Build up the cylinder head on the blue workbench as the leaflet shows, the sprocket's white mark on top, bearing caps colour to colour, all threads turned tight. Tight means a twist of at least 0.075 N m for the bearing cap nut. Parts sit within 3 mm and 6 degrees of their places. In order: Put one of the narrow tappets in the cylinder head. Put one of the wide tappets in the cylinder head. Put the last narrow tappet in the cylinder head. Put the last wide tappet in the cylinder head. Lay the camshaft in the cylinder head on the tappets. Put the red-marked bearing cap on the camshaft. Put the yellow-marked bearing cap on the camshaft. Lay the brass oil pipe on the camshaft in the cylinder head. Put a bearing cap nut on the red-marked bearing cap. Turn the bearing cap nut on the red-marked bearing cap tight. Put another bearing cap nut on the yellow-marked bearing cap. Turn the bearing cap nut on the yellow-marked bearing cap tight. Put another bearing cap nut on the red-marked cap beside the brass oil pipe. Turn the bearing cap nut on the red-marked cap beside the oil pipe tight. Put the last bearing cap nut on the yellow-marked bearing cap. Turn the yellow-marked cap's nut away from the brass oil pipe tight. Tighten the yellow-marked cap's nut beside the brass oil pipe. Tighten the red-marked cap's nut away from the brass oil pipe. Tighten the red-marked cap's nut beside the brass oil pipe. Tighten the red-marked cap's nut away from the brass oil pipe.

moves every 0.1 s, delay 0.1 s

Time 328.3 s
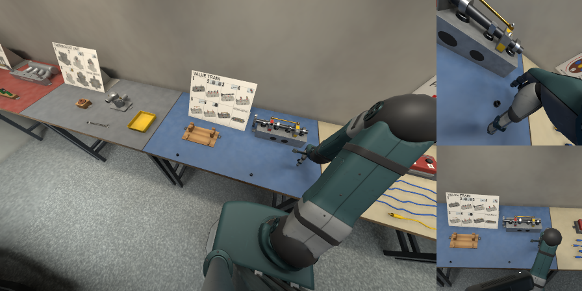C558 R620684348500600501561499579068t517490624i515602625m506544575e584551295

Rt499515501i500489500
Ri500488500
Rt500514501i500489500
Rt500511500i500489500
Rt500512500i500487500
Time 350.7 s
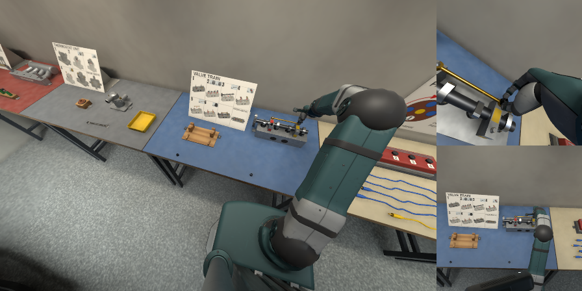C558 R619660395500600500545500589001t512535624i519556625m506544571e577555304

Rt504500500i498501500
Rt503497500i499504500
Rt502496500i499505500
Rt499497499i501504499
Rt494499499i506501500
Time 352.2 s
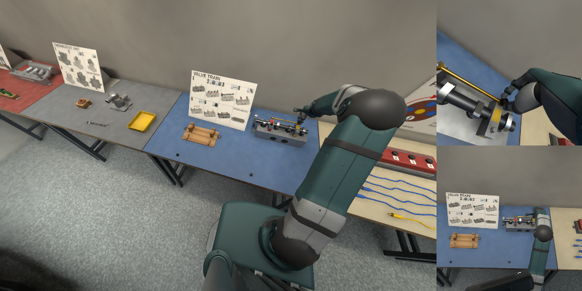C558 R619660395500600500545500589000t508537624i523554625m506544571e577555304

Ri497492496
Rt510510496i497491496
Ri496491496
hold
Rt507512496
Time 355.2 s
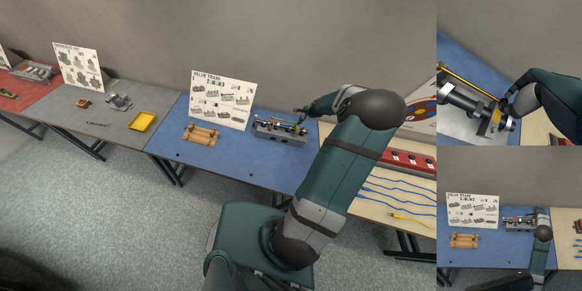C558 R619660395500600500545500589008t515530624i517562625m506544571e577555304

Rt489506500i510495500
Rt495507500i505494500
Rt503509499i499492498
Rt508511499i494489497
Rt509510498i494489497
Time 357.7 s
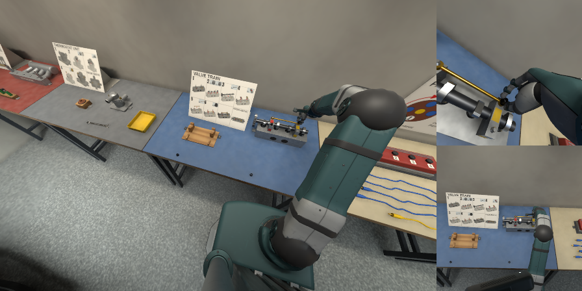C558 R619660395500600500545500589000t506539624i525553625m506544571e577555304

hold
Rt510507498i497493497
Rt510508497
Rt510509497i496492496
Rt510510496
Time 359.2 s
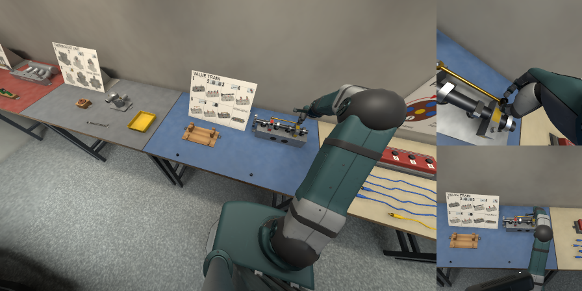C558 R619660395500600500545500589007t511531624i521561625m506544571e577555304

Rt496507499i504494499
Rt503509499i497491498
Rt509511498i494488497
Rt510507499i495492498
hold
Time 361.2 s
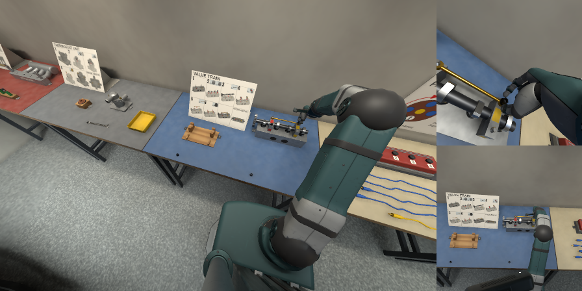C558 R619660395500600500545500589006t508532624i524561625m506544571e577555304

Rt501508500i500492499
Rt507511499i495489497
Rt509511498i494489496
Rt510506499i496494498
Rt510506498
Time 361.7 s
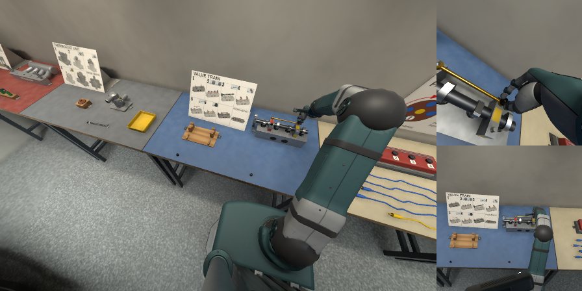C558 R619660395500600500545500589000t506539624i524553625m506544571e577555304

Rt510507498i497493497
Ri496493496
Rt509509497i496492496
Rt510510496i497491496
Ri497490496
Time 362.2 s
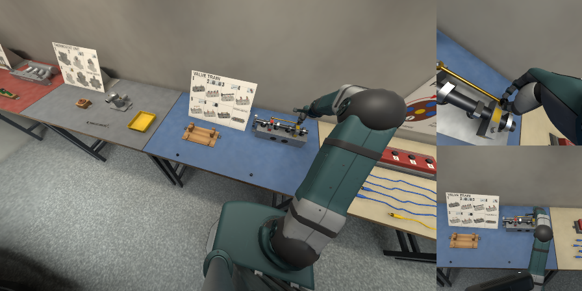C558 R619660395500600500545500589000t510536624i520556625m506544571e577555304

hold
Rt507512496
Rt503499500i500502500
Rt502496500i499505500
Rt501496500i500505500
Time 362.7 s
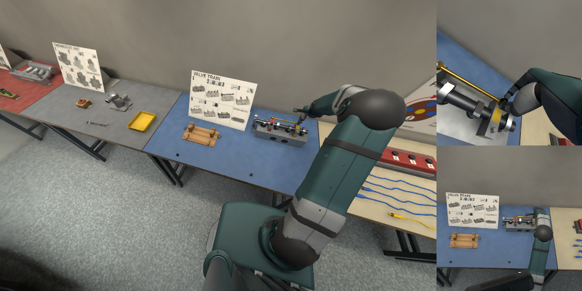C558 R619660395500600500545500589003t516533624i516559625m506544571e577555304

Rt496497500i504503500
Rt491501500i509499500
Rt488504500i511496500
Rt491506499i508494499
Rt498507499i502493499
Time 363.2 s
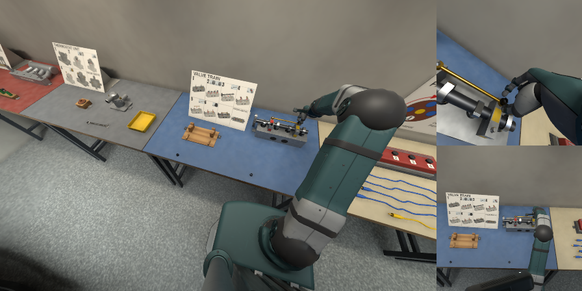C558 R619660395500600500545500589004t506533624i526559625m506544571e577555304

Rt505510499i497490498
Rt509511498i494489497
Rt510507499i496493498
Ri496494498
hold
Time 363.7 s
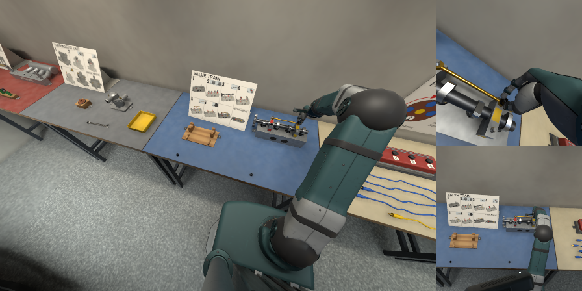C558 R619660395500600500545500589000t507538624i524553625m506544571e577555304

Rt509508498i496493497
R500501500t509509497i496492496
Rt510510496
Ri497491496
Rt509511496
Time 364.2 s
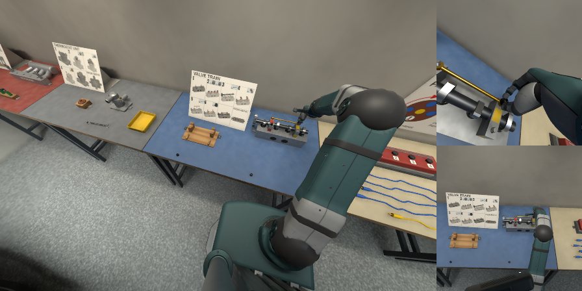C558 R619660395500600500545500589000t511535624i520556625m506544571e577555304

Rt508512496
Rt503499500i498501500
Rt502497500i498504500
Rt502495500i499505500
Rt499497500i502503500
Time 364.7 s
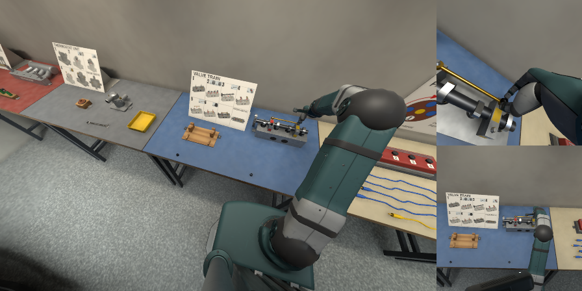C558 R619660395500600500545500589005t516532624i516560625m506544571e577555304

Rt493499500i507501500
Rt488503500i510497500
Rt489506500i510495500
Rt495507499i505494499
Rt503509499i499492498
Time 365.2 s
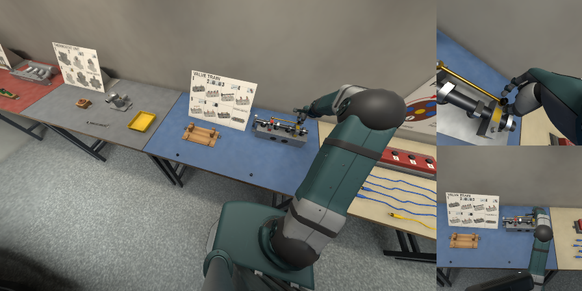C558 R619660395500600500545500589002t504534624i527558625m506544571e577555304

Rt508511498i495489497
Rt509510498i495489497
Rt509506499i496493498
Rt509506498
Rt510507498i496494497
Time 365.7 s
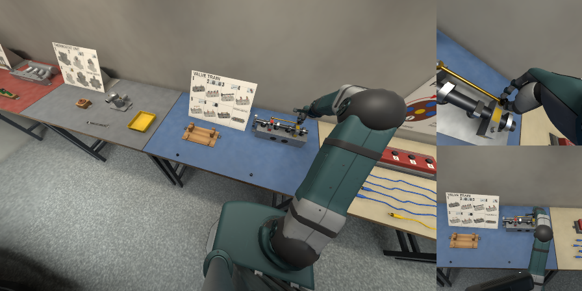C558 R619660395500600500545500589000t507538624i524553625m506544571e577555304

Rt510508497i496493496
Rt510509497i496492496
Rt510510496i497491496
Rt509511496i498490496
hold
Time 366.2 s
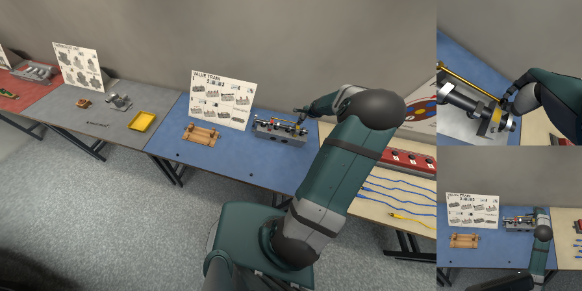C558 R619660395500600500545500589001t512535624i518557625m506544571e577555304

hold
Rt503498500i499503500
Rt502495500i498505500
Rt500496500i499505500
Rt495498500i504502500
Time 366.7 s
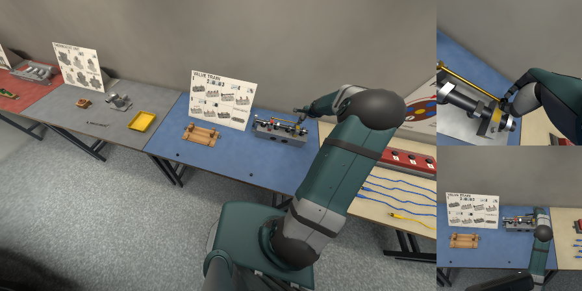C558 R619660395500600500545500589006t516532624i516560625m506544571e577555304

Rt490502500i509499500
Rt488505500i511495500
Rt492506500i507494500
Rt499508499i501493499
Rt507510498i496490497
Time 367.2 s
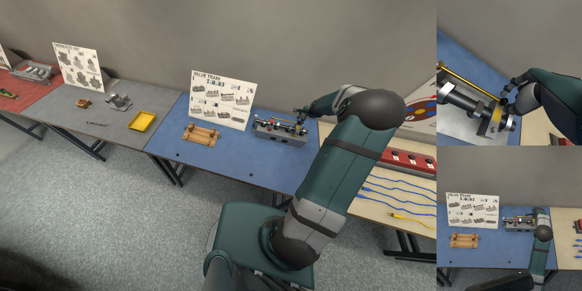C558 R619660395500600500545500589000t504535624i527557625m506544571e577555304

Rt510511498i495489496
Rt510506499i496493498
hold
Rt510507498
Ri496492496
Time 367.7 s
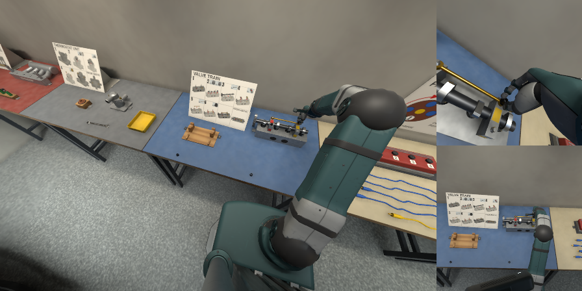C558 R619660395500600500545500589000t508537624i524554625m506544571e577555304

Rt510509497
Ri496491496
Rt509511496
Rt509511496i498490496
Rt508512496
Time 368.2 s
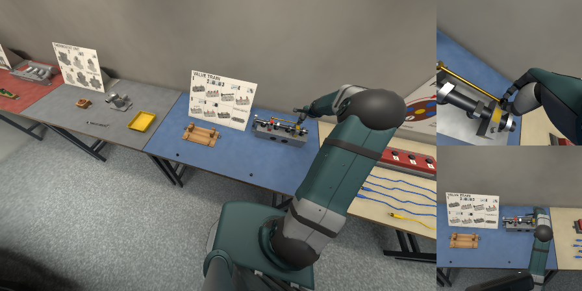C558 R619660395500600500545500589001t512535624i518557625m506544571e577555304

Rt504499500i498502500
Rt502496500i499504500
Rt501495500i499505500
Rt497497499i503503499
Rt492500500i508500500
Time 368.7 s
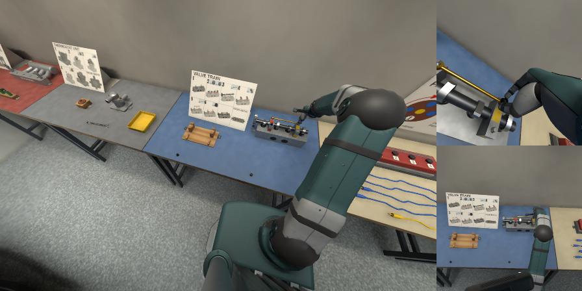C558 R619660395500600500545500589007t516531624i516561625m506544571e577555304

Rt489504500i511497500
Rt489506500i509495500
Rt496507499i503493499
Rt504509499i498491498
Rt509511498i494488497
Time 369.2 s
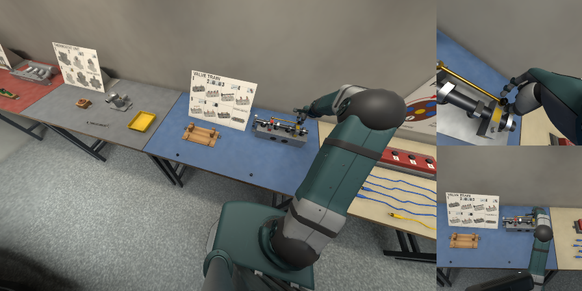C558 R619660395500600500545500589000t504537624i527556625m506544571e577555304

Rt510507499i495492498
hold
Rt509507498i497494497
Rt509508498
Rt510509497i497492496
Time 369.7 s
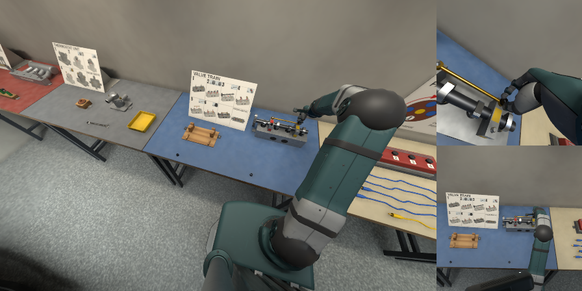C558 R619660395500600500545500589000t508537624i523554625m506544571e577555304

Ri496492496
Rt510510496i496491496
Ri497490496
Rt508512496
Rt504500500i499501500
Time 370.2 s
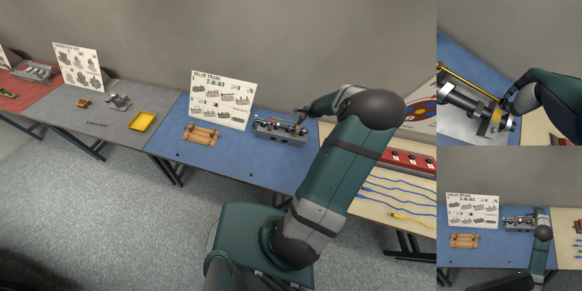C558 R619660395500600500545500589001t514534624i517557625m506544571e577555304

Rt502497500i499503500
Rt501495500i499505500
Rt499496500i501503500
Rt494499500i506501500
Rt489503500i510498500
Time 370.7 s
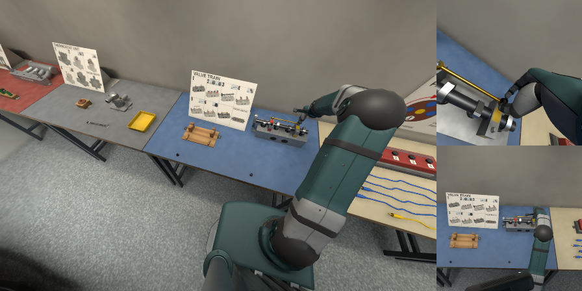C558 R619660395500600500545500589008t516530624i516562625m506544571e577555304

Rt488506500i510495500
Rt493507499i506494499
Rt501508499i500492499
Rt508510498i496490497
Rt509511498i494489497
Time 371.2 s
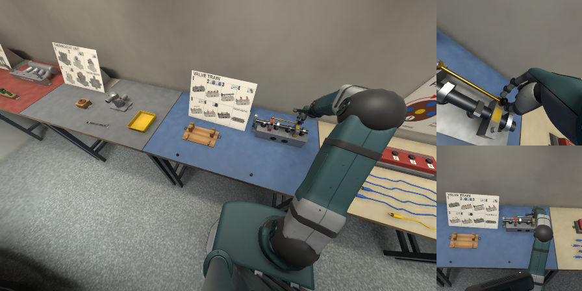C558 R619660395500600500545500589000t505538624i526554625m506544571e577555304

Rt510506499i496493498
hold
Rt510507498i497493497
R500501500t510508497i496493496
Rt510509497
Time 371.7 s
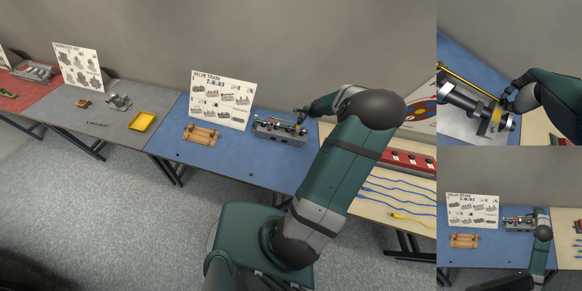C558 R619660395500600500545500589000t508537624i523554625m506544571e577555304

Ri497491496
Rt509511496i497490496
Rt509511496
Rt508512496
Rt504499500i499502500
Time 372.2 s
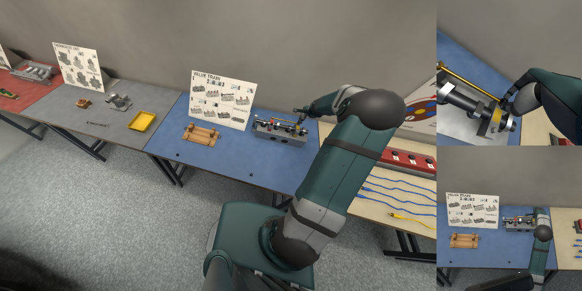C558 R619660395500600500545500589001t514534624i516557625m506544571e577555304

Rt502496500i499505500
Rt501496500i500505500
Rt496497500i504503500
Rt491501500i508499500
Rt488504500i510496500
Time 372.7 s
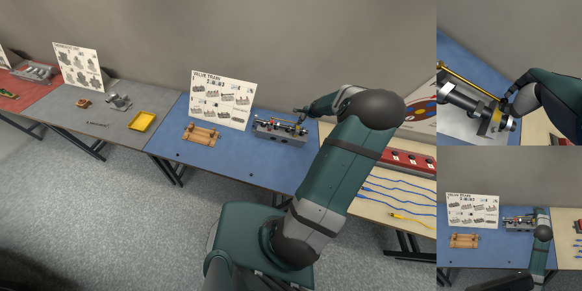C558 R619660395500600500545500589008t514530624i518562625m506544571e577555304

Rt491506500i508494500
Rt498507499i503493499
Rt505510499i497490498
Rt509511498i494489496
Rt510507499i496493498
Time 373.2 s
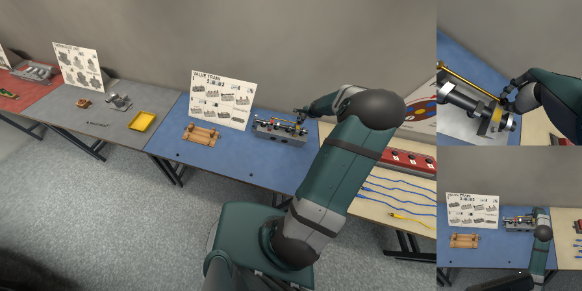C558 R619660395500600500545500589000t506538624i525553625m506544571e577555304

hold
Rt510507498i497494497
Ri496493496
Rt510508497i496492496
Rt510510496i497491496
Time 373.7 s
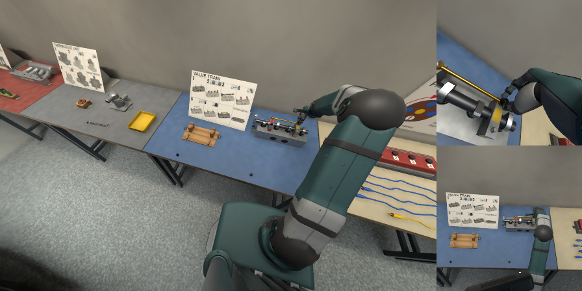C558 R619660395500600500545500589000t509536624i522555625m506544571e577555304

Ri497491496
hold
Rt508512496
Rt504499500i498501500
Rt503496500i498504500
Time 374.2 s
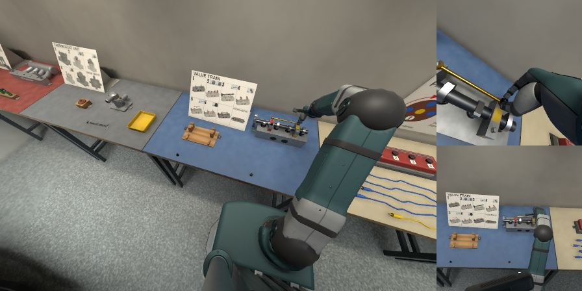C558 R619660395500600500545500589001t515535624i517557625m506544571e577556304

Rt502495500i499505500
Rt498497500i502503500
Rt493500500i507501500
Rt488504500i510497500
Rt489506500i510495500
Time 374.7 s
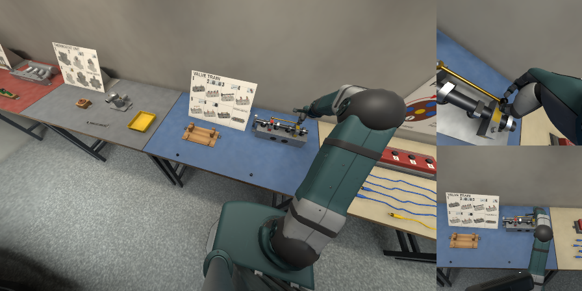C558 R619660395500600500545500589007t512531624i521562625m506544571e577555304

Rt495507499i505494499
Rt503509499i499491499
Rt508511498i494489497
Rt509510498i494489497
Rt509506499i496494498
